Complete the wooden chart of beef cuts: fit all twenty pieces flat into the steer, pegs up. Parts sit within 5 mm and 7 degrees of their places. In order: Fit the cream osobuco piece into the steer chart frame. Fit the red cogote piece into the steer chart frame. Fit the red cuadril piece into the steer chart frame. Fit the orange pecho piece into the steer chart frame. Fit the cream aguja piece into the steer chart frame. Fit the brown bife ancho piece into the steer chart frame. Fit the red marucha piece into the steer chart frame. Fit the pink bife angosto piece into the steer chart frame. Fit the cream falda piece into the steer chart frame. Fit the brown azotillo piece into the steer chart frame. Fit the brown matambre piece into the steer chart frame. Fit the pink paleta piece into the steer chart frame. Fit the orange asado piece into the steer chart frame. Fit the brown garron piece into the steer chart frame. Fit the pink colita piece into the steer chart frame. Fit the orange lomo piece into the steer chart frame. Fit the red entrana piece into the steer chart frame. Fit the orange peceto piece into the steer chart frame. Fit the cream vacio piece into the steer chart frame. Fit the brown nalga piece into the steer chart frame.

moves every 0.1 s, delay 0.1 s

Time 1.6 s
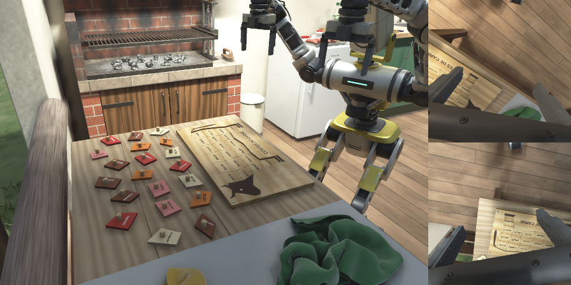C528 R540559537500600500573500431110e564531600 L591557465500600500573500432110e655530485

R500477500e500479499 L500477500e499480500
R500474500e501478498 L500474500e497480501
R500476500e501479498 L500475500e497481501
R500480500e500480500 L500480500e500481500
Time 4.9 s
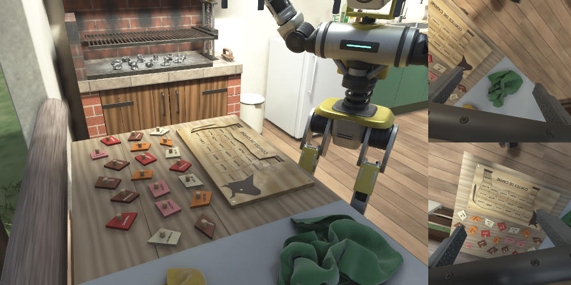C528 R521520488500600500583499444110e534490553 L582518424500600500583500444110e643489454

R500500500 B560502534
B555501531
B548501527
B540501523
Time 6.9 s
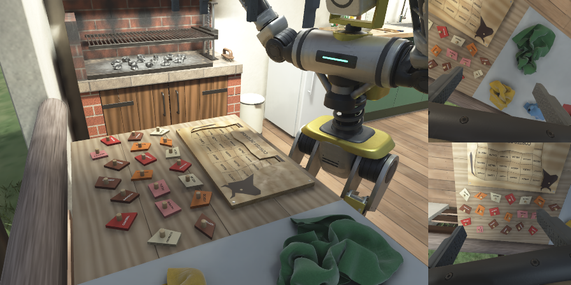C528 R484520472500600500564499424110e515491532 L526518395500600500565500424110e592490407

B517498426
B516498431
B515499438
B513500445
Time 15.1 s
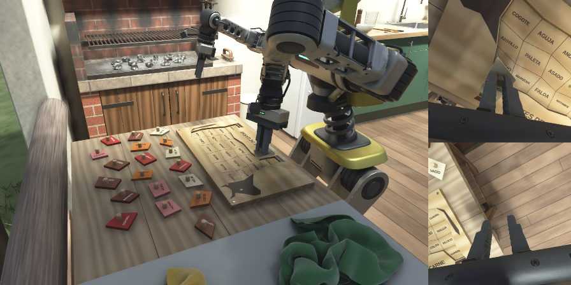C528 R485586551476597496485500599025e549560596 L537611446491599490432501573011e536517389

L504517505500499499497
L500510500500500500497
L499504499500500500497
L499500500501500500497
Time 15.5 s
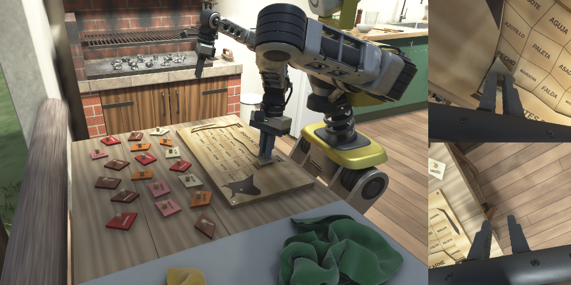C528 R485586551476597496484500599025e549560596 L539617448491599490430501572011e532522395

L499500500501500500497
L500500500500500500497
L500500500500500500497
L500501500500500500497
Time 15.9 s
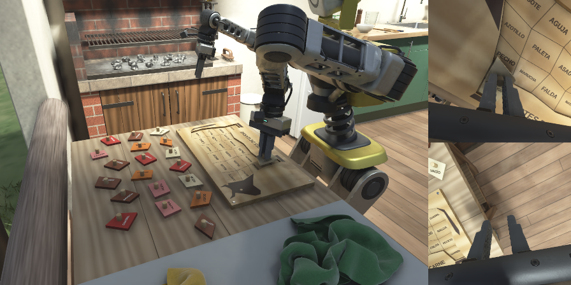C528 R485586551476597496484500599025e549560596 L539617448492599491430501572011e532522394

L500502499500500500497
L500504499500500500497
L500505500500500500497
L501505501500500500497
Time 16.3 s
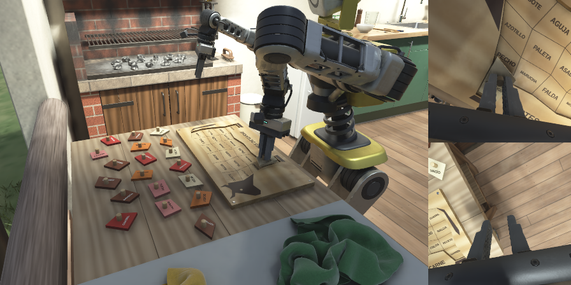C528 R485586551476597496484500599025e549560596 L539618448492599491430501572011e531523394

L502504501500500500497
L503503501500500500497
L504501502500500500497
L504500502500500500497
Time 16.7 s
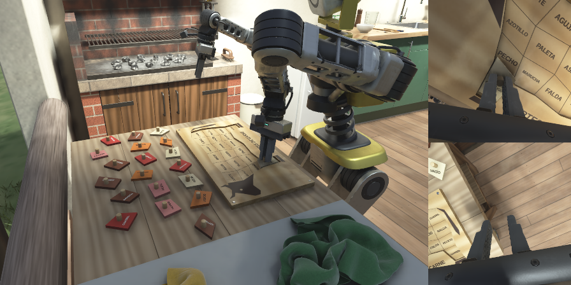C528 R485586551476597496484500599025e549560596 L540620448492599491430501572011e530524395

L504500502500500500497
L504501502500500500497
L504501501500500500497
L502501501500500500497
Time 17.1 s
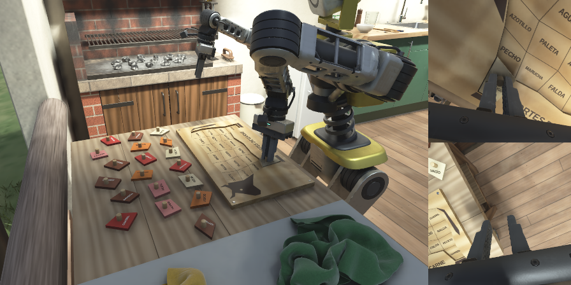C528 R485586551476597496484500599025e549560596 L542620449492599491430501571011e530525397

hold
hold
hold
L500501500501500500514
hold
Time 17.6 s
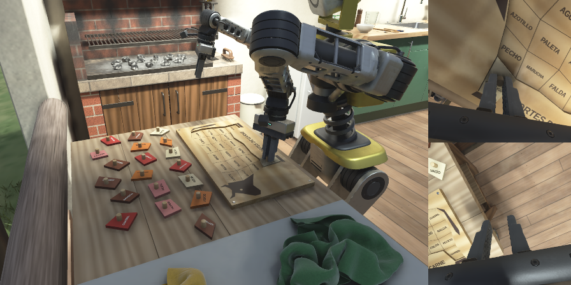C528 R485586551476597496484500599025e549560596 L542620449491599491430501571011e530525397

hold
hold
L499494500
L496485500499501500500
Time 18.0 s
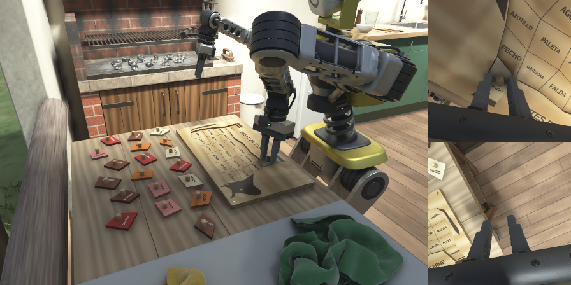C528 R485586551476597496484500599025e549560596 L542620449491599492430500571025e530525397

L486479501499505501500e509482496
L471478502498510502500
L459483502498514502500
L451492503498516503500
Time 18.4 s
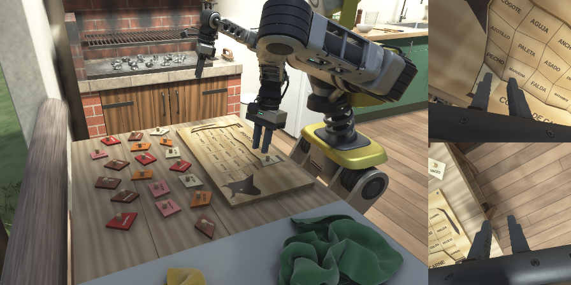C528 R485586551476597496484500599025e549560596 L533612450489599490438500578025e533519395

L448498503498517504500
L448500503498518504500
L448500503498518504500
L448500503498518505500e495507505
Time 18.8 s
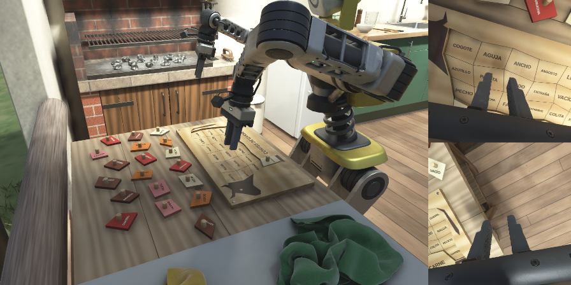C528 R485586551476597496485500599025e549560596 L511610451482598491460500592025e533521394

L447500503499518505500e495508506
L447500504499518505500
L448500503499518505500
L448500504500519505500
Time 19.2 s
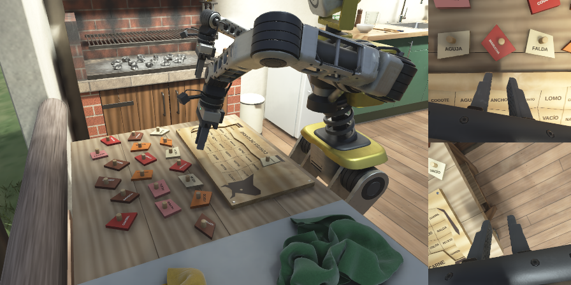C528 R485586551476597496484500599025e549560596 L487610452473596495485501599025e530525396

L448500504500519505500
L448500503500518505500
L452500504501516504500
L458500503501514504500
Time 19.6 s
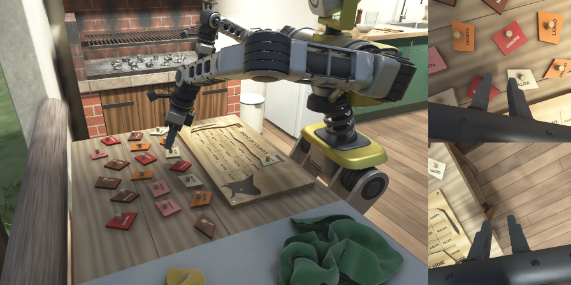C528 R485586551476597496485500599025e549560596 L465610453467594503512501599025e527533399

L466501503501512503500
L475502503501509503500
L486501502501506502500
L495500500
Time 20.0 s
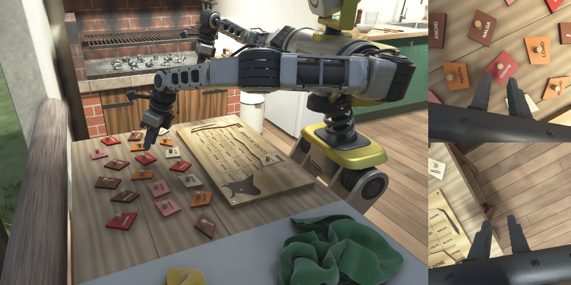C528 R485586551476597496484500599025e549560596 L452611455465593510528500596025e525541404

L499500500
hold
hold
L497508502
L494516503
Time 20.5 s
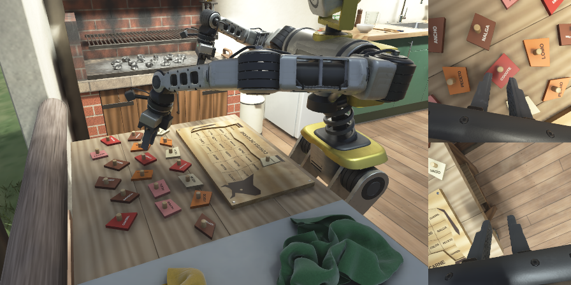C528 R485586551476597496484500599025e549560596 L451611454464593511529500596025e524542404

L492521503
L492520502
L494517502
L496511501
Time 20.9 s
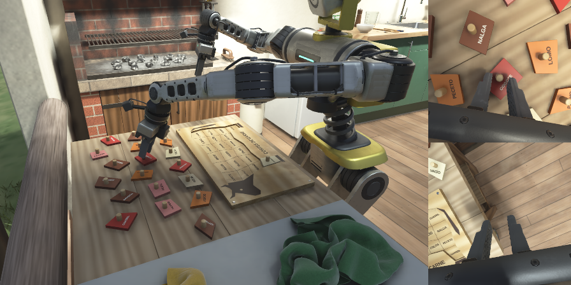C528 R485586551476597496484500599025e549560596 L448620456465593511529500596025e523549408

L498505500
hold
L500500500
L500500500500500500483
hold
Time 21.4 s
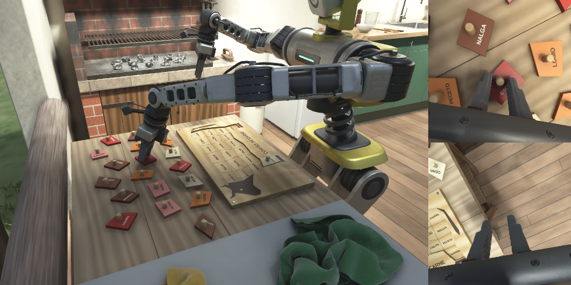C528 R485586551476597496484500599025e549560596 L447622456465593511529500596025e523551410

hold
hold
L500500500500500500497
L500500500500500500497
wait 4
L501490500
L505479498
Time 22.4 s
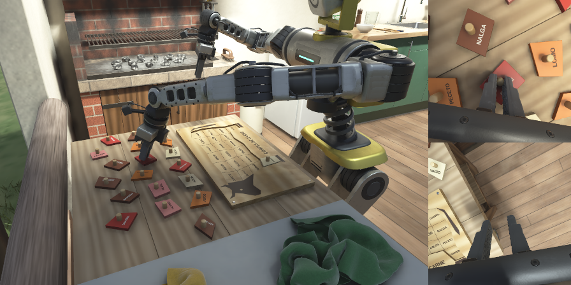C528 R485586551476597496484500599025e549560596 L447622456465593511529500596011e523551410

L514471494500502500500
L525469490500505500500
L536477486500507500500e513468461
L545489483500509499500e517474458
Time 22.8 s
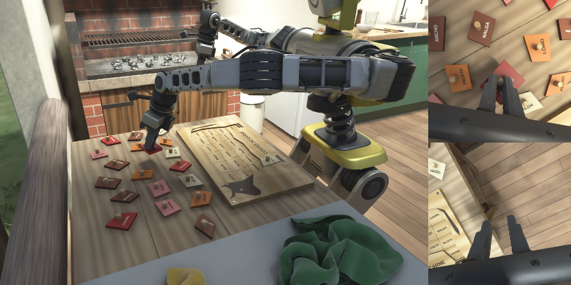C528 R485586551476597496484500599025e549560596 L455609453464593512534501594011e525542401

L549497481500510499500
L549500481500509499500
L550501481500509499500
L550501481500510499500
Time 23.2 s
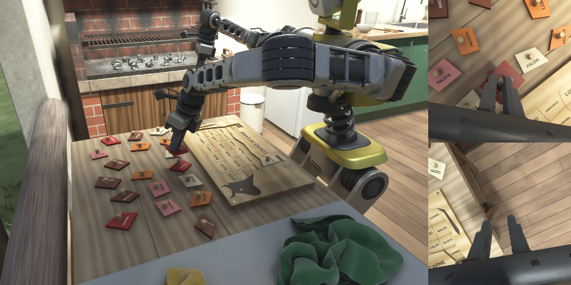C528 R485586551476597496484500599025e549560596 L476608445466593517546501589011e533532383

L550501481499510500500
L549501481499509500500
L549502481500509499500e530495471
L548504481500509499500
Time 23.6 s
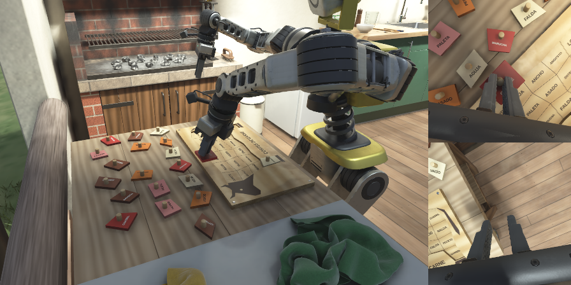C528 R485586551476597496484500599025e549560596 L497608436469593521558501581011e545529368

L539510485500508499500
L529517489500506499500
L516520494
L505517498500501500500
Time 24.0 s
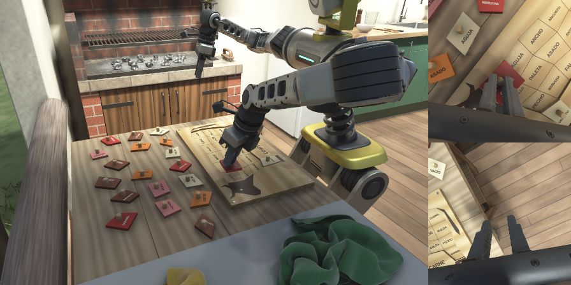C528 R485586551476597496484500599025e549560596 L512613430472593524566501575011e556531358

L500510500
hold
L500500500
hold
hold
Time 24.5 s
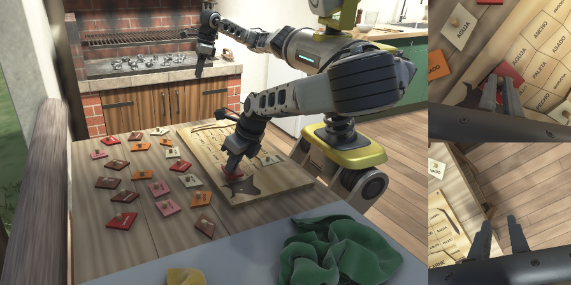C528 R485586551476597496484500599025e549560596 L513617430472593524566501575011e555534358

L500502499
L500504499500501500500
L500505499
L499505500
L499505499
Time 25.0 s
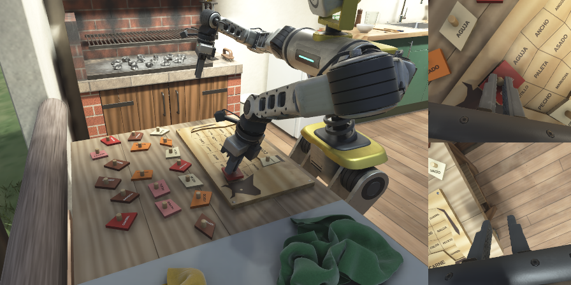C528 R485586551476597496484500599025e549560596 L513618430472593524567501574011e555535358

L499504498
L499503498
L499503498e499498501
hold
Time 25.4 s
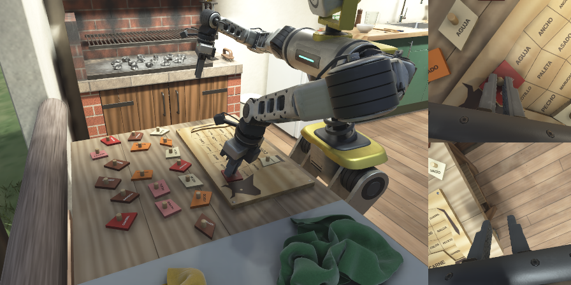C528 R485586551476597496484500599025e549560596 L512620429472593524567501574011e555536358

hold
hold
L500500500499500500514
hold
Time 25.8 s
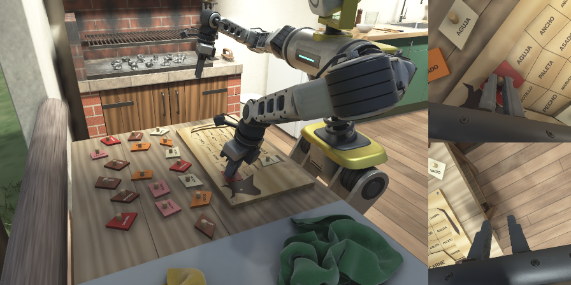C528 R485586551476597496484500599025e549560596 L512620429472593525567500574011e555535358

hold
hold
L499498500
L498491498
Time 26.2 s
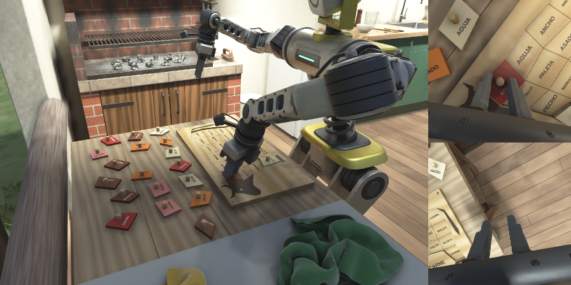C528 R485586551476597496484500599025e549560596 L512620429472593524567501574025e555535358

L494482495501500501500
L485478488502500502500
L474480480502500502500
L466488474503500502500
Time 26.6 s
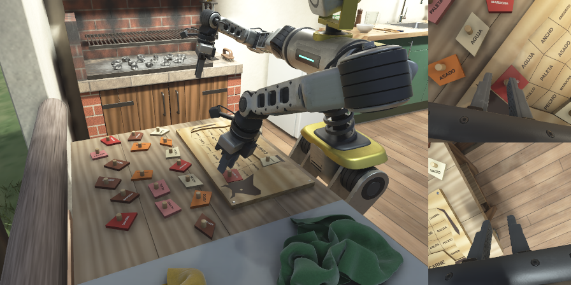C528 R485586551476597496484500599025e549560596 L507612425470592525567501574025e558532356

L462495470503500503500e507504495
L461500468503500504500e504507496
L460500468503500504500
L460500469503501504500
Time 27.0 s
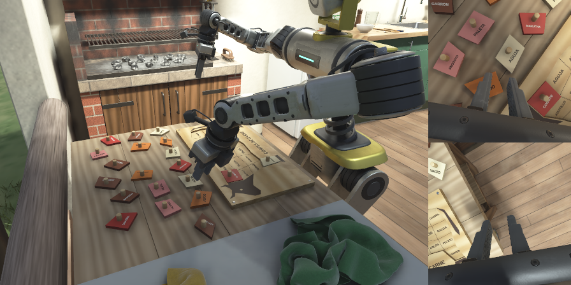C528 R485586551476597496484500599025e549560596 L491610412466589530567501574025e562534354

L460500469503501504500
L461500468503500503500
L461500469503500503500
L460500469503500504500
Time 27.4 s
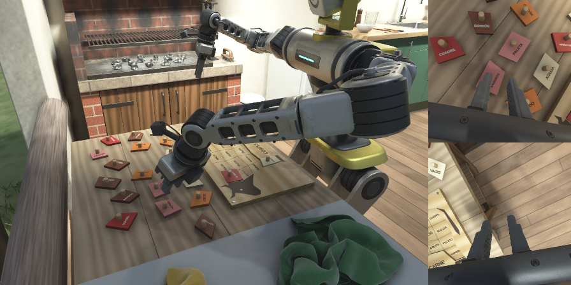C528 R485586551476597496484500599025e549560596 L474610398463586535567500574025e559541354

L461500469502500504500
L466500473502500504500
L472501478502500503500
L479502483501500502500
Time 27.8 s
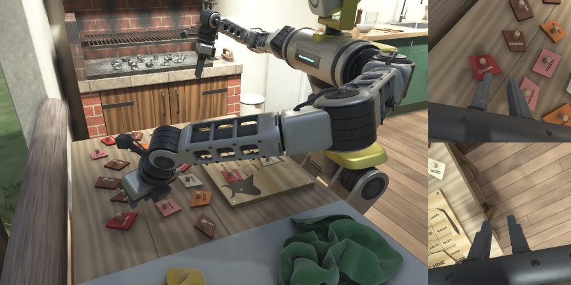C528 R485586551476597496484500599025e549560596 L458610386459583538568500574025e552549359

L485502488
L492501494500500501500
L498501498
hold
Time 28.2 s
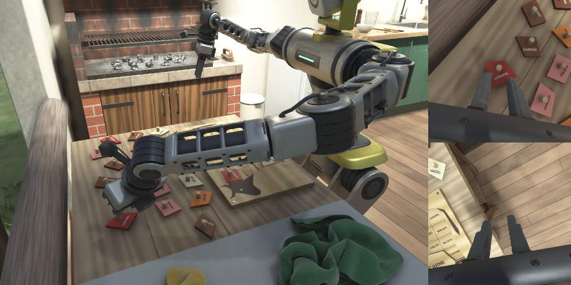C528 R485586551476597496484500599025e549560596 L453611382458582539568500573025e547552363

hold
L496507503
L492515506
L490519509
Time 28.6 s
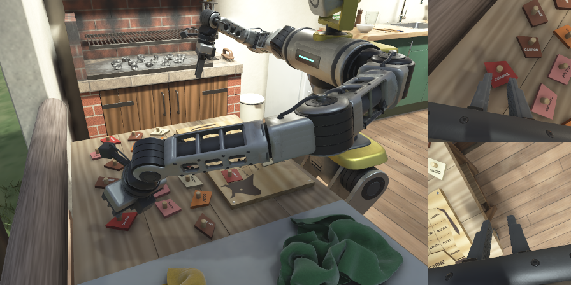C528 R485586551476597496484500599025e549560596 L452613383457582539568500573025e546553364

L490519509
L492515508
L494511505
L497506502
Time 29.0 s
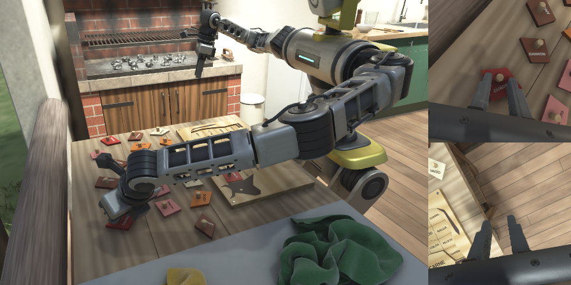C528 R485586551476597496484500599025e549560596 L448620386457582539568500573025e541558369

hold
L500499500
L500499500500499500483
L500500500
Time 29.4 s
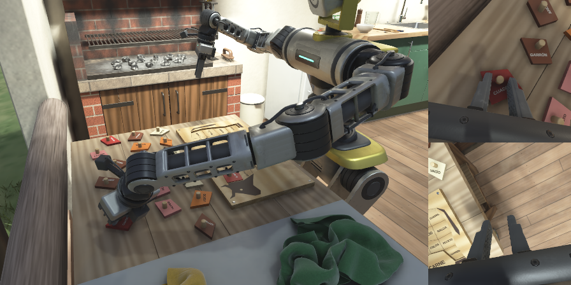C528 R485586551476597496484500599025e549560596 L447621387457581539568500573025e541559371

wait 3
L500500500500500500497
hold
hold
L501490502
L502479505
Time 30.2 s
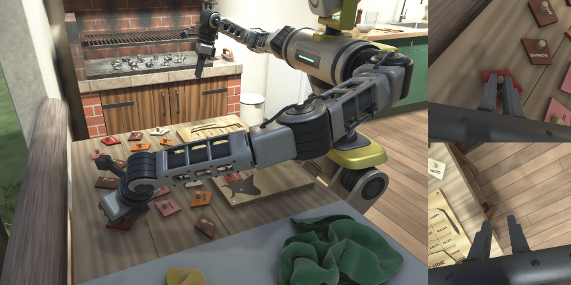C528 R485586551476597496484500599025e549560596 L447621387457582539567500574010e541559370

L505470514500498500500e509476488
L509469526500496500500e509470487
L513478537500495500500e510472490
L516489545500494500500e505474496
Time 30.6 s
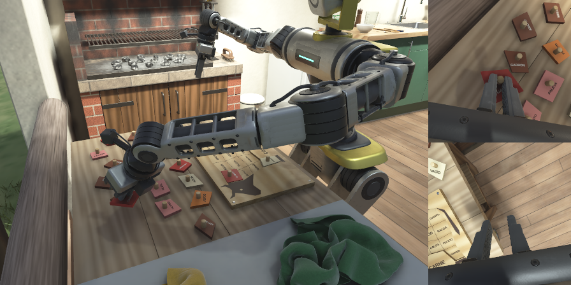C528 R485585551476597496485500599025e549560596 L450609395455581537564501577010e544550366

L517498549500493500500e501475502
L517499550500493500500e496472509
L518500550501494499500e490471517
L518500549501493499500e489474520
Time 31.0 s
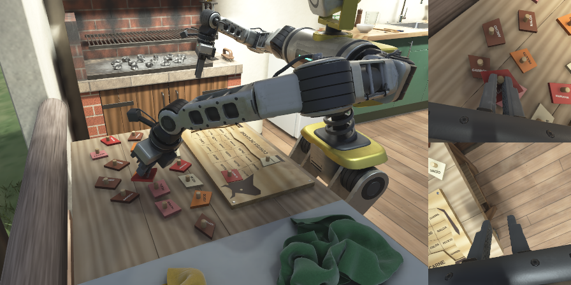C528 R485586551476597496485500599025e549560596 L458607416451581532556501583010e544538366

L518501549500493500500e487480523
L518500549500493500500e486490522
L517499549501492499500e486497521
L517500548501492499500e484502524
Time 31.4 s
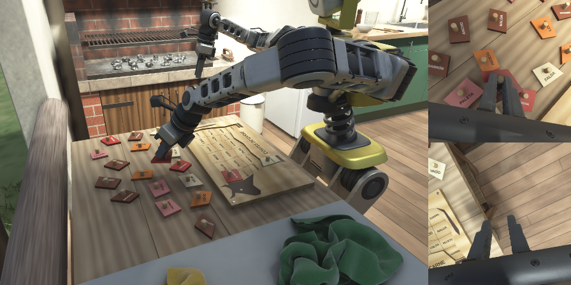C528 R485586551476597496484500599025e549560596 L465607438449582527548501588010e539529376

L516500549500493500500e483502528
L516500549500493500500e483501532
L517500549501493500500e484502536
L518500549501493500500e485503539
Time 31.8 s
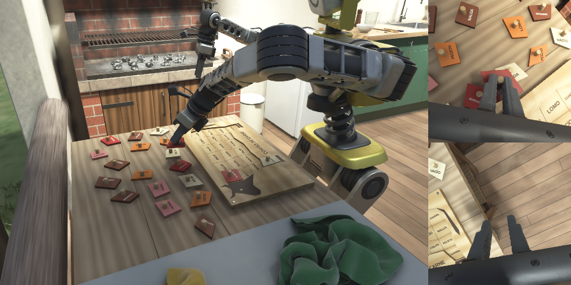C528 R485586551476597496484500599025e549560596 L473607459446582522538501592010e532530388

L518500549500493500500e486505543
L517500548500493500500e489504545
L517501548500493500500e492505547
L516502547500493500500e495506547
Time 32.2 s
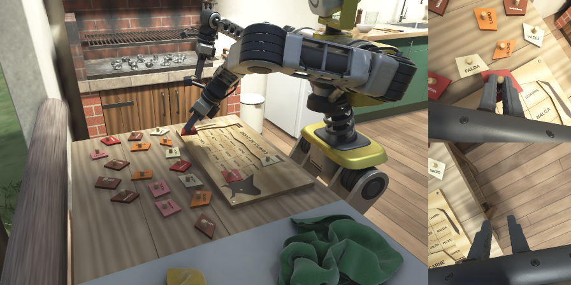C528 R485586551476597496484500599025e549560596 L480608481444582516528501596010e526531406

L514509539500494500500
L510516529500496500500e497520529
L505519515e496528513
L502517505e497525500
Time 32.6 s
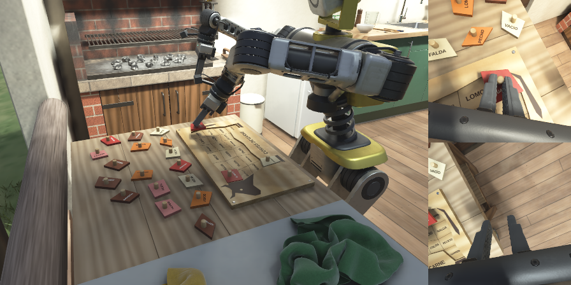C528 R485586551476597496485500599025e549560596 L486612496443582511521501598010e524536424

L500510500e499514498
Le500504498
L500500499
L500500499
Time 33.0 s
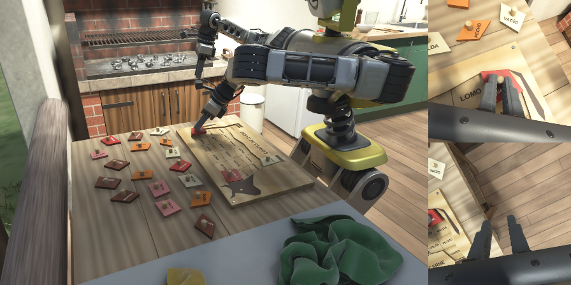C528 R485586551476597496484500599025e549561596 L486616497443582511521501598010e523543424

hold
hold
L500501500500499500500
L501502500
L501504500
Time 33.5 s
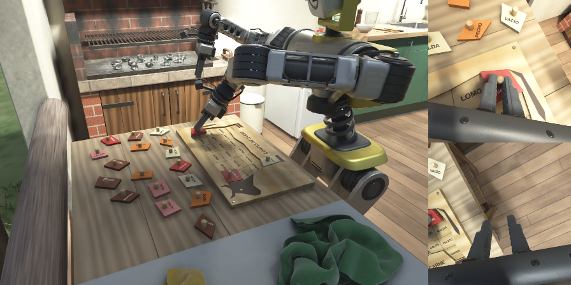C528 R485586551476597496484500599025e549561596 L486616496443582511520501598010e523543424

L500505500e499509499
L499505500e499513497
L498505500e499512497
Re499502500 L498504500
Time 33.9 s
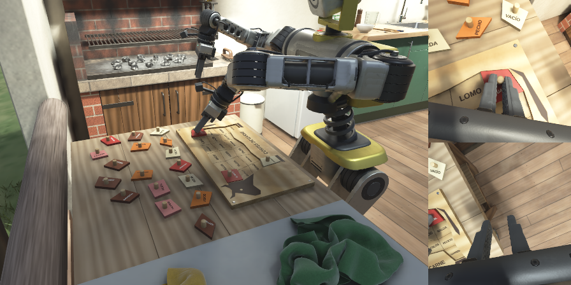C528 R485586551476597496484500599025e549560596 L486619496443582511520501598010e523547424

L498502500
L499502500
hold
hold
